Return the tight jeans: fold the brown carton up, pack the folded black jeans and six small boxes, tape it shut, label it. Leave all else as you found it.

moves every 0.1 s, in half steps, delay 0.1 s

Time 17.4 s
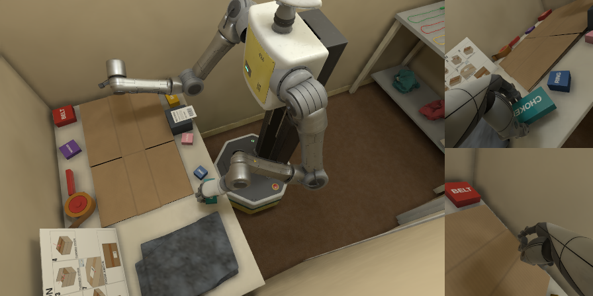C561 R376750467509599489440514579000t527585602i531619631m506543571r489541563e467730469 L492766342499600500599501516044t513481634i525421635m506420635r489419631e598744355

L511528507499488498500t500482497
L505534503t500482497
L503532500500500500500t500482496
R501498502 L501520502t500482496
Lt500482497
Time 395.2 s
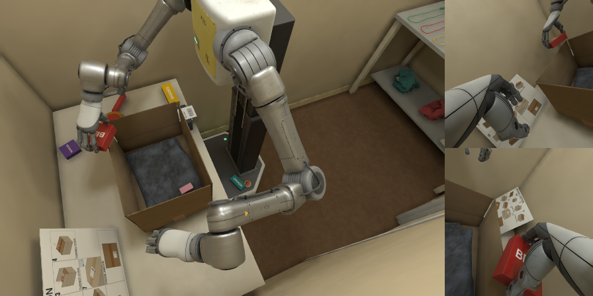C561 R395700370492600499475497403092t510496634i525605636m506604635r489605631e406691473 L465694280474597504596526487050t513482634i524417635m507416635r488416631e565683323

R587496432500478503500t498517502e458432449
R587496432500478503500t498517502e484450436
R585496431498478501500t498517502e512472429
R587496429497476503500t498517502
R584512435498472504500t498517502
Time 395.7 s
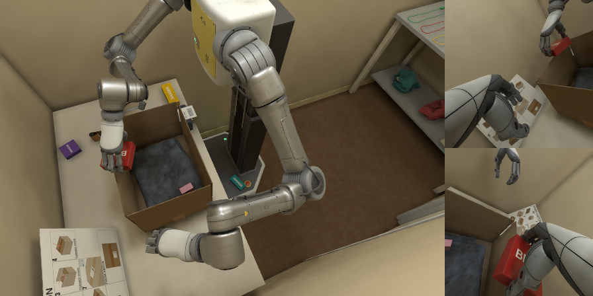C561 R418699351490599498495498400092t510496634i525605636m506604635r489605631e400678458 L465694280475597504596526487050t513482634i524417635m507416635r488416631e565683323

R572538446501468504500t498517502
R549564462501466504500t498517502
R525584483500466503500t498517502
R510594497500466503500t498517502
R504598505501466502500t498517502
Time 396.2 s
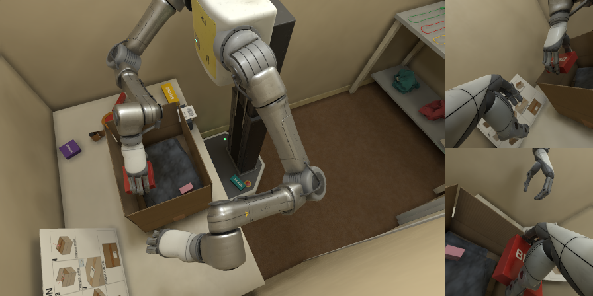C561 R433712338487599496524500403092t510496634i525605636m506604635r489605631e407678447 L465694280474597504596526487050t513482634i524417635m507416635r488416631e565683323

R504598505501466502500t497517502
R504598502500466503500t497517502
R504598502500466503500t497517501
R503596503503468503500t497517501
R503586503503472503500t497516501r501495501e508482468
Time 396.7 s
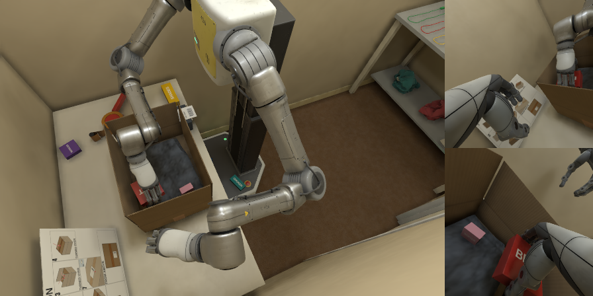C561 R435739338486599494554502416092t510496634i525605636m506604635r489605631e409680447 L465694280474597504596526487050t513482634i524417635m507416635r488416631e565683323

R503568503501480502500t497516502e502474468
R498542504498490501500t497516502e501480476
R500516503t497517502i500492501r500497500
Rt497517502
R501496504500500500500t497517502i500493501
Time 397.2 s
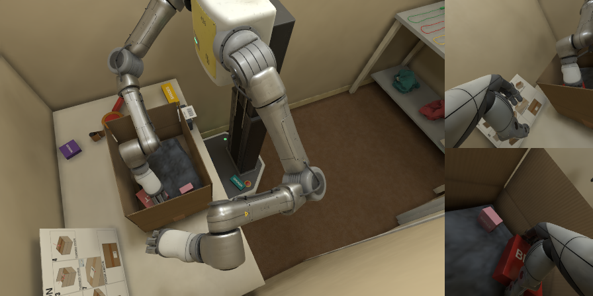C561 R435755338486599493566504425091t510496634i525605636m506603635r489604632e410676441 L465694280474597504596526487050t513482634i524417635m507416635r488416631e565683323

Rt497517502r500496501
Rt497517502
R501504502t497517501e502496490
R501518502t497517501r500497500e505490483
R503526503t497516501e509492482
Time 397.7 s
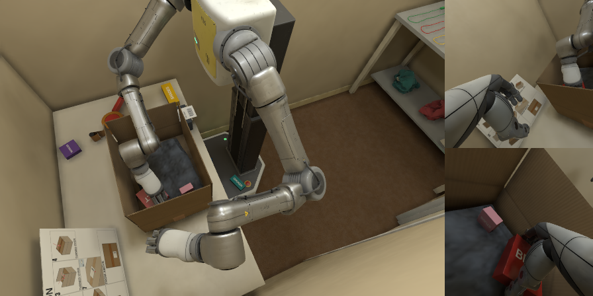C561 R435756338486599493566504425091t510496634i525604636m507604635r489605632e410676441 L465694280474597504596526487050t513482634i524417635m507416635r488416631e565683323

R501526504t497516502e513502484
R501528504t497516502r500496501
R501528502t497516502
R503520503t497516502
Rt497517502r500497500
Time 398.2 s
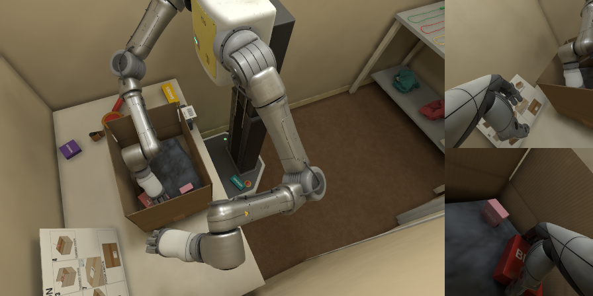C561 R435764338486599493566504425091t510496634i525604636m507604635r489605632e413677438 L465694280474597504596526487050t513482634i524417635m507416635r488416631e565683323

Rt497517502
Rt497517501
Rt497517501
R501498502t498508501i500497501m500497500r500498500
Rt500499500i500499500m500500501r500500501
Ri500501500m500501500r500501500
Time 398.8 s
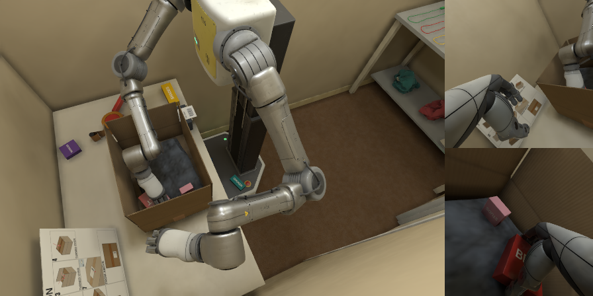C561 R435766338486599493566504425092t510496634i525605636m507604635r489605631e414678438 L465694280474597504596526487050t513482634i524417635m507416635r488416631e565683323

Rt500500501m500501500r500501500
Rt500500501r500501500
Ri500500501m500501500r500502500
Rt500499500i500501501m500505500r500505500
Ri500503500m500508500r500506500
Ri499501499
